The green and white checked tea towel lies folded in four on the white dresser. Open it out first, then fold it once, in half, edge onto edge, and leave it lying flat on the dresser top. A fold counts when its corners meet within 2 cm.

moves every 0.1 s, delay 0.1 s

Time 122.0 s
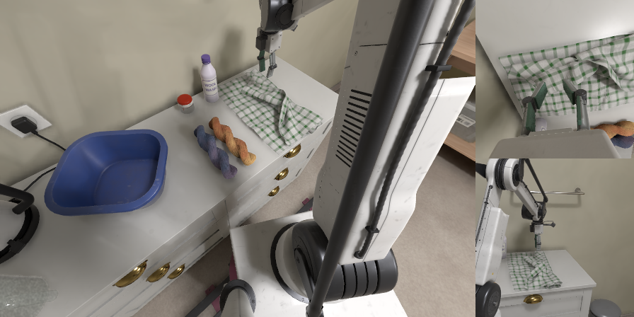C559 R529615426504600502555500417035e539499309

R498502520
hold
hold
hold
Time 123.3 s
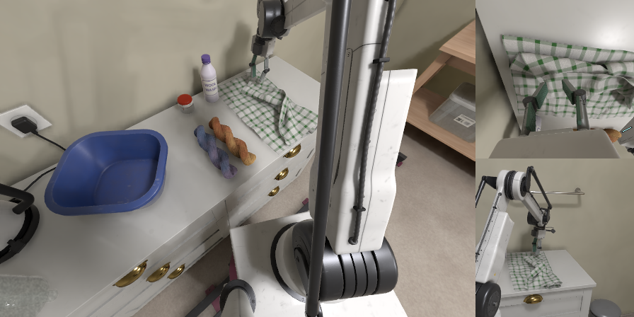C559 R521628433492599489579499438032e538511327

R497523500
R499520500
R500514500
hold
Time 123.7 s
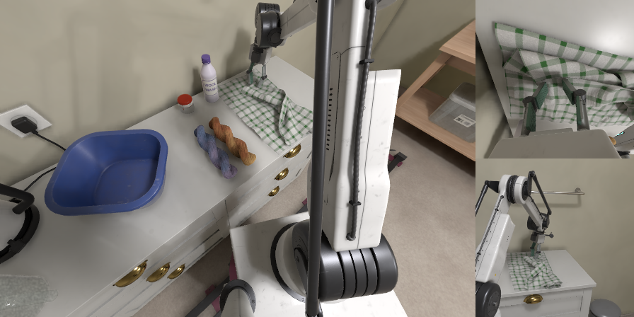C559 R520635433491599486583500445032e537516332

hold
hold
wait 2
R499501500500500500493
R499500501500500500490
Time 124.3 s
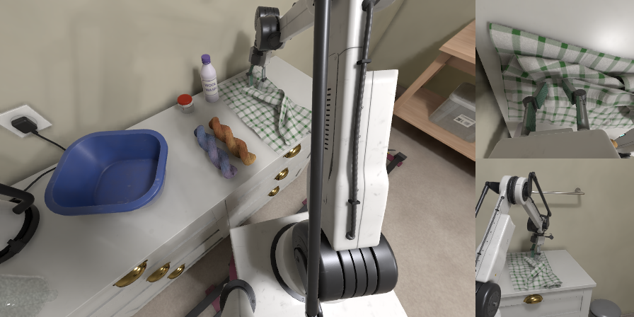C559 R520637432491599486583500445032e537516333

R499500501500500500490
R499500501500500500496
hold
hold
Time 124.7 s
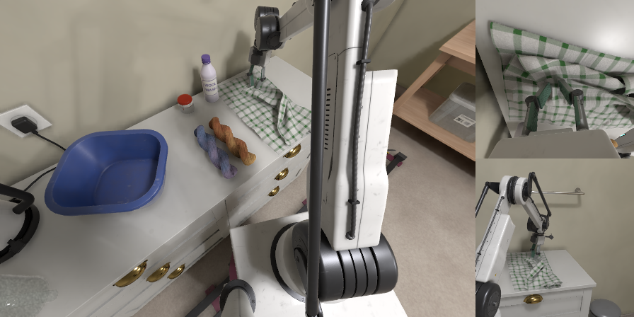C559 R520637433491599486583500445019e537516333

hold
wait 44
R500500500500500500494
hold
R499501500
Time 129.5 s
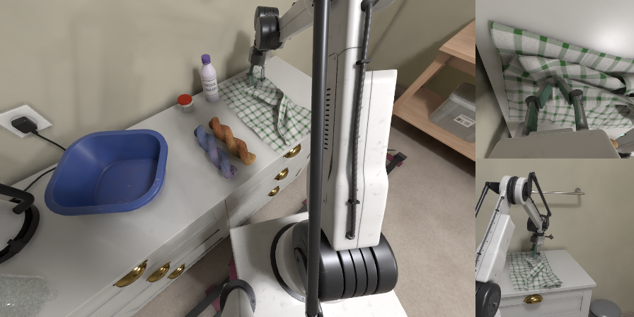C559 R520637433491599486583500445014e537516333

hold
hold
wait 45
R500500500500500500495
hold
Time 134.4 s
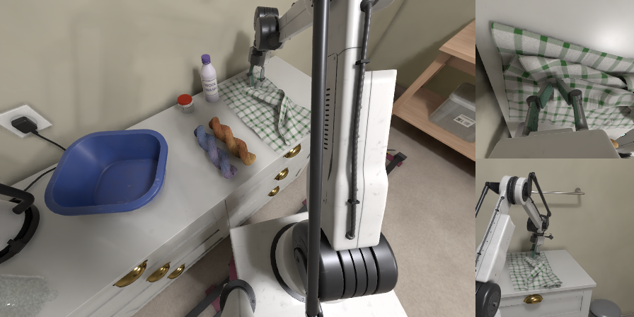C559 R519637433491599486583500445013e537517333

R499500501
hold
R499500501500500500495
hold
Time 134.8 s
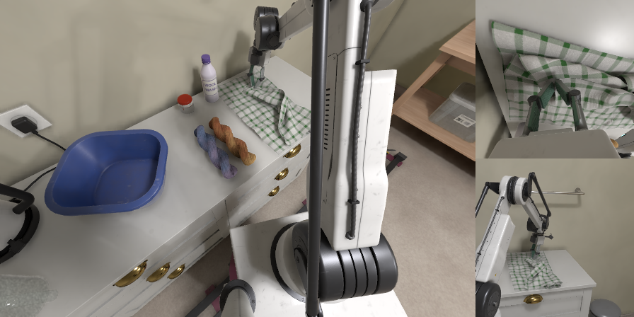C559 R519637433491599486583500445006e537517333

hold
hold
hold
hold
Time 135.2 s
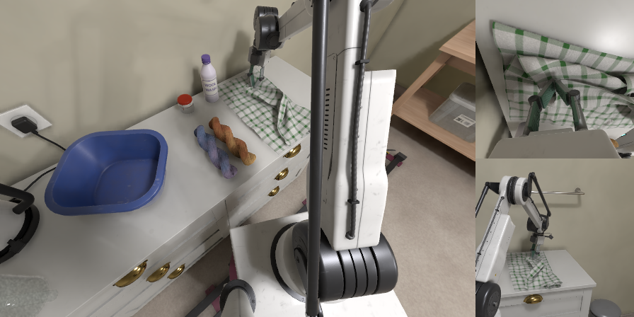C559 R519637433491599486583500445003e537517333

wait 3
R498492502499502501500
R496482505499505501500
R491471507498508502500
R484466507497511503500
R473469504495511504500
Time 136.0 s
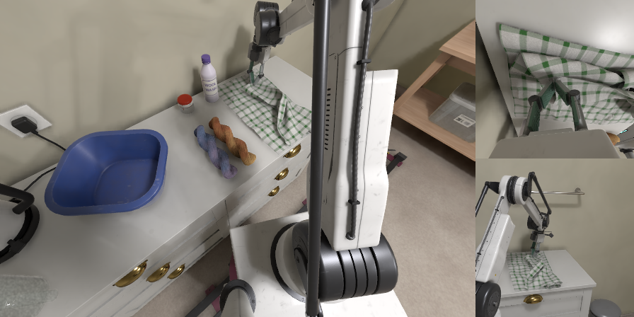C559 R518633434489598485581500441003e537516332

R463477500494511505500
R456486496494511506500
R453494493494511506500
R452501491495509506500
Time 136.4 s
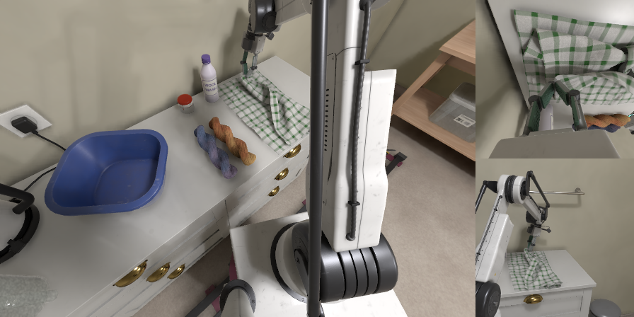C559 R508625435483597481573500432003e535516332

R453508489495508505500
R455514487496507505500
R458518486496507504500
R464517487497506504500
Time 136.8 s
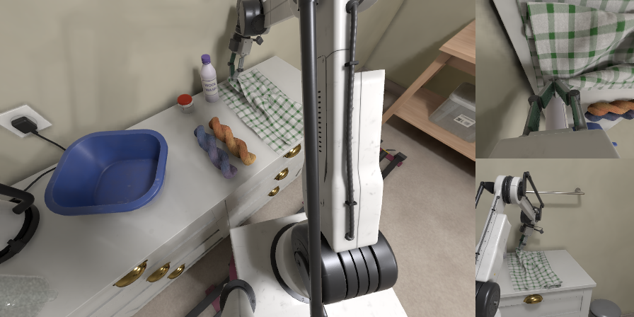C559 R493626432476595478567500426003e530517332

R471514490
R482509493498503502500
hold
hold
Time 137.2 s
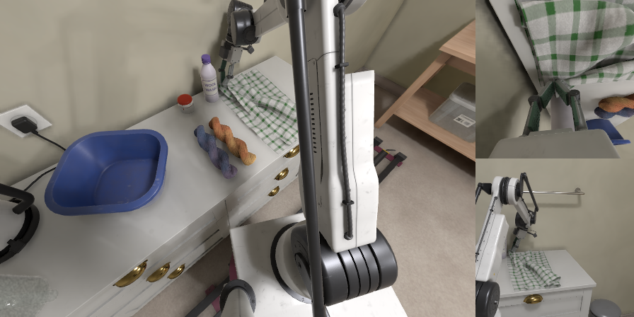C559 R483631428472593477563500422003e527518333

hold
R499501500
hold
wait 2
R500500500501500500515
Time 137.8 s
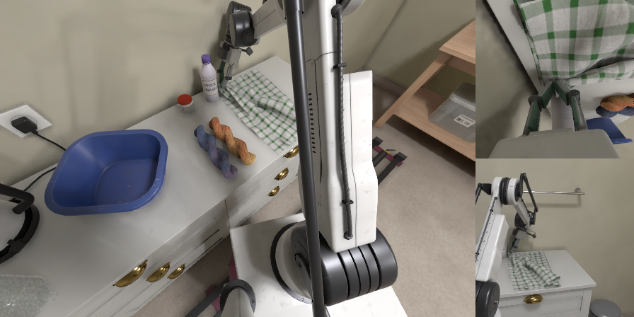C559 R482631428471593476562500422003e527519333

hold
hold
R500500500500500500500
R500500500500500500512
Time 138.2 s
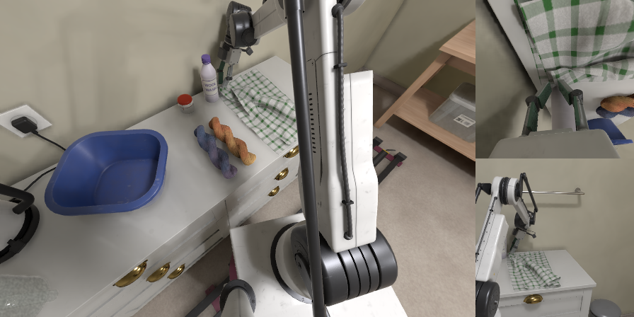C559 R482631428471593477562500422018e527518333

R501498499
R502495499
R504486500
R508476499
